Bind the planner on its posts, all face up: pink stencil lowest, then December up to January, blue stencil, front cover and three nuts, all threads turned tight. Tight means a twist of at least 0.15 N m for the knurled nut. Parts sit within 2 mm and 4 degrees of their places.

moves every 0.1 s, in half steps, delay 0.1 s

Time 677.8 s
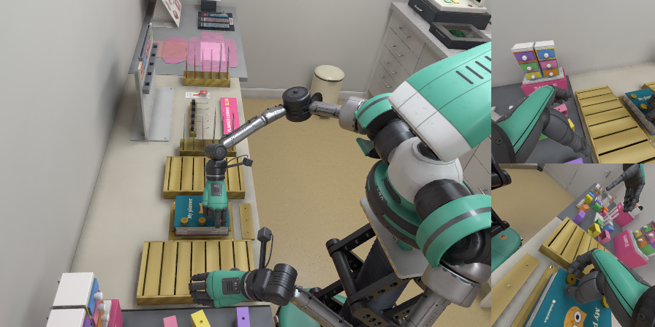C541 R503740457501600500511500401021t515530625i524565626m506568625r490541566l479539559e562671529 L505707383492583555599500515096t515512623i521394624m504394625r487393622l472396602e604711342

R504500501502560501500t501514495i499492497m500491497r500500497l500500498
R504500501502582501500t502522492i499488497m500488496l501500497
R502500501500582500500t502517494i499490497m500492497r500500497e527474536
R503500499499576502500t503518493i498490497m499491496r500500497l501501497
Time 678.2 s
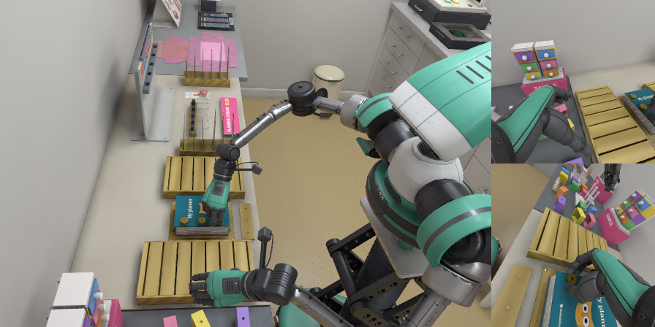C541 R503740458501600501460501408015t514534623i524564625m506565625r490540563l479539557e568668537 L505707383492583555599500515096t515512623i521394624m504394625r487393622l472396602e604711342

R503500499499572502500r500500497
R503500499500570500500i498490497r500500497l500500498
R501500498500572500500m500491497r500500497l500500498
R501500498500578500500
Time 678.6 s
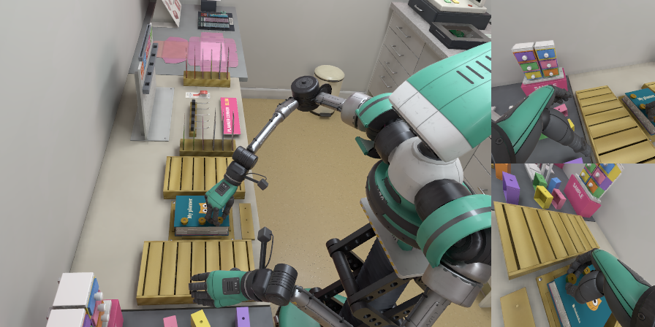C541 R504740457501600500419501442015t515534623i524564625m505564624r490540560l479540554e570667539 L505707383492583555599500515096t515512623i521394624m504394625r487393622l472396602e604711342

R501498498502590501500r500501497l500501498
R499498497502602501500
R499500497501608503500
R499498497501608503500m500492497r499501499l500501499
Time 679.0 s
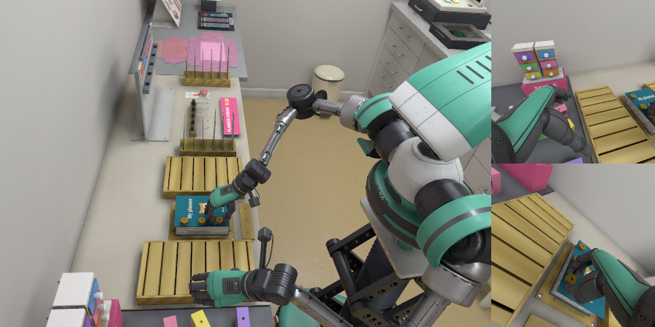C541 R504740457500600499401500511015t515533623i524563625m506563624r491541557l479541552e565674531 L505707383491583555599500515096t515512623i521394624m504394625r487393622l472396602e604711342

R498498499502606501500e454532418
R498498499503606499500
R498498499503606499500
R498498499503594499500
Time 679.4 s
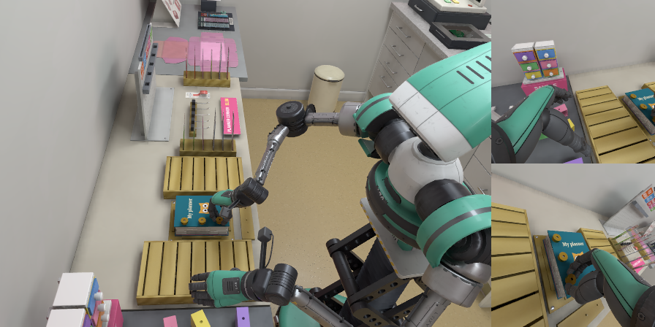C541 R503740456499600499438500578015t515533623i524563625m506563624r490542556l478542551e557682514 L505707383491583555599500515096t515512623i521394624m504394625r487393622l472396602e604711342

R500498500503554499500e486510452
R502498501501518498500
Rt503517494i498492497m500494497r500501499l500500499
hold
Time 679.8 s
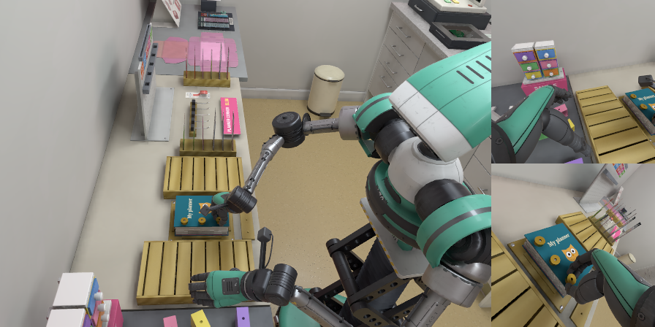C541 R503740456500600500459500591015t515533623i524563625m506563624r490542556l478542551e555683508 L505707383492583555599500515096t515512623i521394624m504394625r487393622l472396602e604711342

hold
R500498500500496500500t502515495m500494498
R500498500500490500500t501507498i500496499m500497499
R502498501500486500500t500499500i501500500m500501500
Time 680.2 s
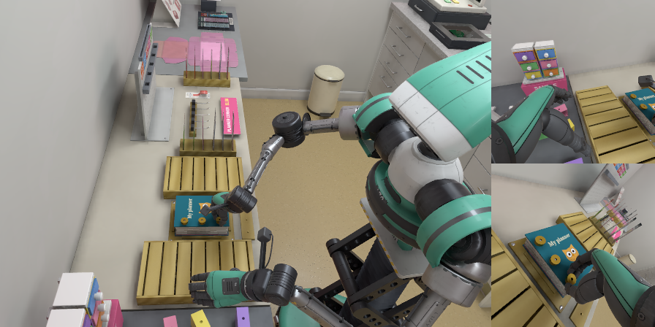C541 R503740456500600500455500590016t516533624i523564625m506563624r490543556l478542551e555683508 L505707383492583555599500515096t515512623i521394624m504394625r487393622l472396602e604711342

R502498501500478500500i500501500
R499498502500446500500t499498500i500502500m500502500
R499498502500410500500t499498500i499502500m500502500
R503498503498394499500t499497500i500504500m500504500e533464587
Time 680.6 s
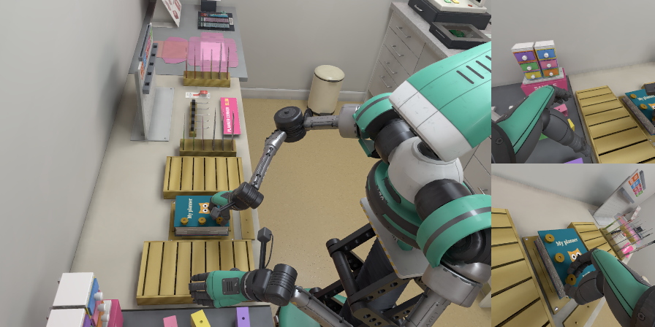C541 R503740456500600500424500565021t516529624i524566625m506566624r490543556l478542551e558680518 L505707383492583555599500515096t515512623i521394624m504394625r487393622l472396602e604711342

R505500504499392497500t500497500i500502500m500503500
R503500503498392499500t500496500i500502500r500499502l500499501
R502500501498392499500r500498506l500499503e545464568
R500498500498398499500t500497500i500501500m500501500r500498506l501498506
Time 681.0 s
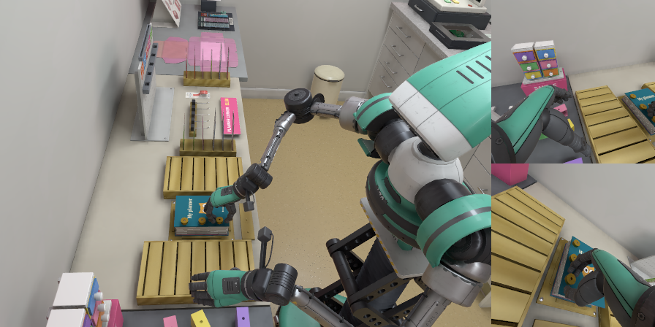C541 R504740457500600501401501489028t515526624i523569625m506569624r490541558l478541552e567672534 L505707383491583555599500515096t515512623i521394624m504394625r487393622l472396602e604711342

R500498500498404499500t500499501m500501501r500499508l501498508e522464532
R499500502498414499500t500502500e508462518
R499498504496426499500t501510498i500496499m500496499r500500502l501500502
R497500501496432499500t500505499i500499500m500498499r500500501l500500501
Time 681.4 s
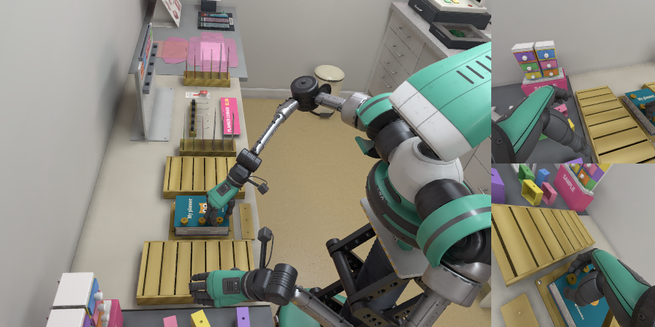C541 R504740457501600501428501431026t516528624i524568625m506569625r490540565l479539559e570665539 L505707383492583555599500515096t515512623i521394624m504394625r487393622l472396602e604712342

R496498500498432499500t499502500i500497500m500496500
R497500501500430500500t499499502i500498501m500502501
R497500501498430499500t500500501i500497501
R500498500497442501500t500503500i500499500
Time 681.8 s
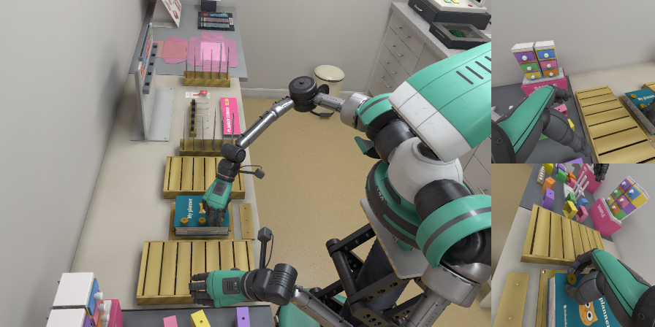C541 R503740458501600501471501404023t515530624i524566626m506568625r490540566l478539560e567667535 L505707383491583555599500515096t515512623i521394624m504394625r487393622l472396602e604712342

R501498498497476501500t500505500i500501500
R503500499500514500500
R502500501500546500500t500505498i500496499m500497499
R502500501502564501500t502513495i499491498m500493498r500500497l501501498
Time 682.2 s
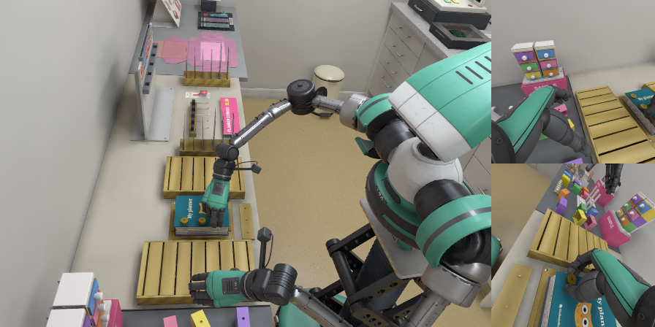C541 R503740458500600500472500404021t515532625i524567626m506569625r490540566l478539560e566668535 L505707383492583555599500515096t515512623i521394624m504394625r487393622l472396602e604712342

R503500499502568501500t503520492i498487496m500489496
R501500496500568500500r500500497l501501497
R501498498500570500500t503519493i498488496r500500497
R501498498500576500500l501500498
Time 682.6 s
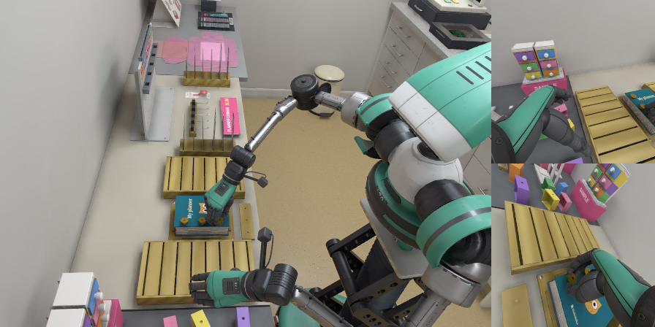C541 R504740457501600500429501429015t514534623i524564625m506565624r490540563l479540557e569665538 L505707383492583555599500515096t515512623i521394624m504394625r487393622l472396602e604712342

R501498498499582502500r500500497l500500498
R499498497501588503500l500500498
R498498499502592501500r500501497l500500498e468522460
R498498499502594501500
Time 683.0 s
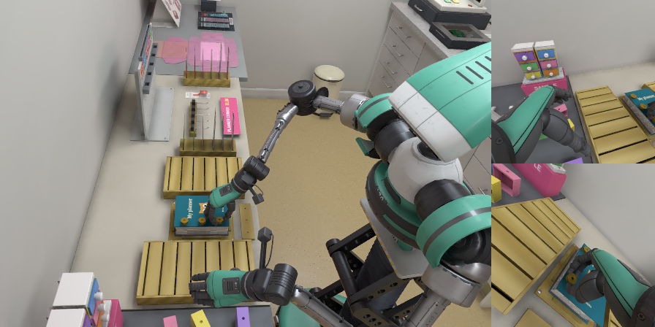C541 R504740457501600499400501493015t514534623i524564625m506565624r490540559l479540554e566670534 L505707383491583555599500515096t515512623i521394624m504394625r487393622l472396602e604711342

R498498499502596501500t504519493r500501498l500501498
R498498499502596501500e459526429
R497498501502596501500t504518494i498489497r500501498
R497498501502594501500t501509497i499495499m500497499r500500499
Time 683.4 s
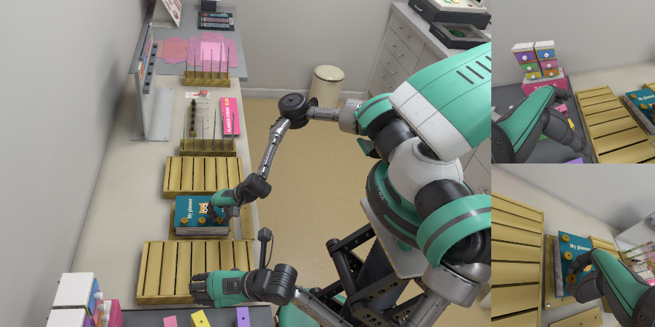C541 R504740456500600499415500553015t514534624i524564625m506565624r490541557l478541552e559675523 L505707383491583555599500515096t515512623i521394624m504394625r487393622l472396602e604711342

R498498499502594501500t499500500i500501500m500501500r500500501l500499501e473524424
R500498500502566501500t499500500m500502500
R500498500501520498500t500499500i500502500m500502500
R501498503501466498500t501499500i500502500m500502500
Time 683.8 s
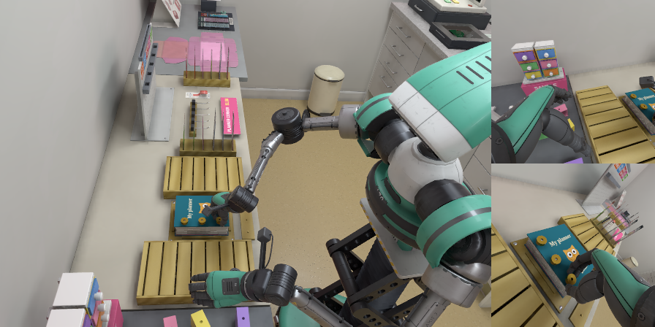C541 R503740456500600500455500589019t513532624i524565625m506566624r490541558l478540553e554680509 L505707383492583555599500515096t515512623i521394624m504394625r487393622l472396602e604711342

R501498503500422500500t501497500i500504500m500503500
R503498503498402499500t501497499i500503500m500503500e529468582
R503498503498396499500m500501500
R504500501500392500500t500496500m500499500r500499502l501500502
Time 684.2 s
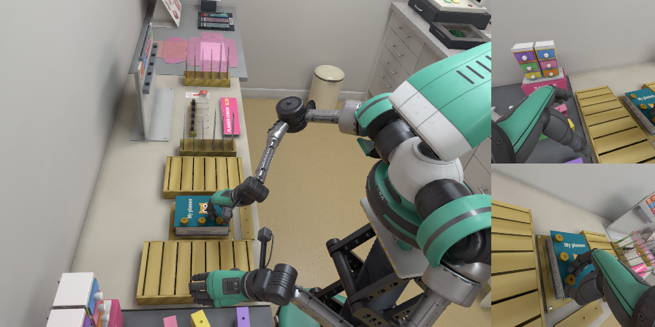C541 R503740457500600500410500543026t514528623i524569625m506569624r490541558l478540553e560674524 L505707383491583555599500515096t515512623i521394624m504394625r487393622l472396602e604711342

R502500501500392500500t500496501i500501500m500500501r500498503e546468575
R502500501498394499500r500498503l500500502
R502500501497396497500m500501501r500498503l500500502
R501498503496404499500t501499500r500500502e521464529
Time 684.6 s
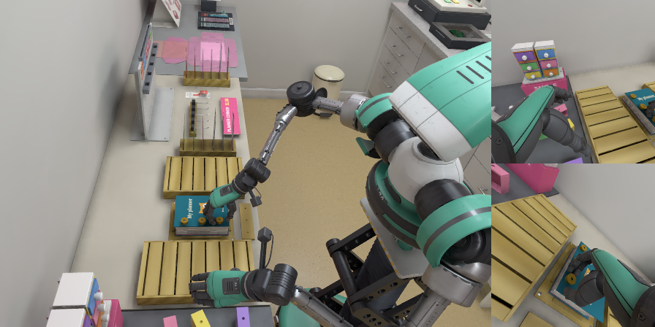C541 R504740457501600501403501475030t514525624i524570625m506569625r490539561l478540555e567669535 L505707383492583555599500515096t515512623i521394624m504394625r487393622l472396602e604711342

R499498502497420501500r500500502l500500502
R497496501497430501500r500500502
R498498499498434499500t500502500m500499500r500501503l501499503
R497498501498434499500t500508499i499497500m500496499r500501501l501500501
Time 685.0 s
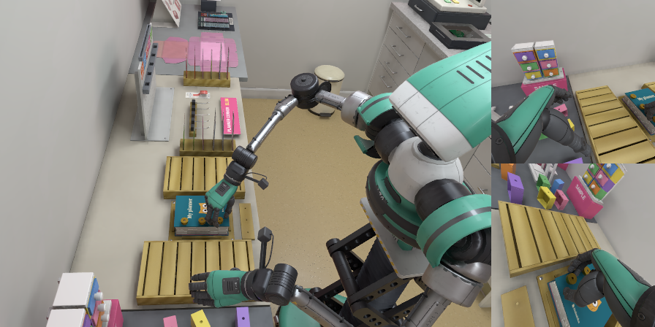C541 R503740457500600501434501425031t515524624i524570625m506570625r491539564l478540558e569664538 L505707383491583555599500515096t515512623i521394624m504394625r487393622l472396602e604711342

R497500501498434499500t500502500i500499500m500499500r500501502l500500502
R498498499498430499500t501507499i499496500m500496499r499501499l500500499e485532477
R498498499498414499500t500502500i500496500m500496500r499500501l500500501e476546461
R500500500498410499500i500496500
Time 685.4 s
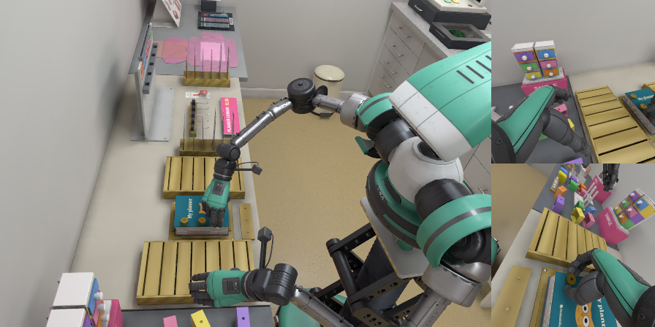C541 R503740458501600501489501401020t516531624i523566625m506566625r490540565l479539559e565670533 L505707383491583555599500515096t515512623i521394624m504394625r487393622l472396602e605711342

R501500498497444501500t499501501i500501500m500501501r500500501
R500500500499480502500t500502501m500502500
Rt500505499i500497499m500497499r500500499l500500499
Rt501513495i499491498m500492497r500500497l500500497
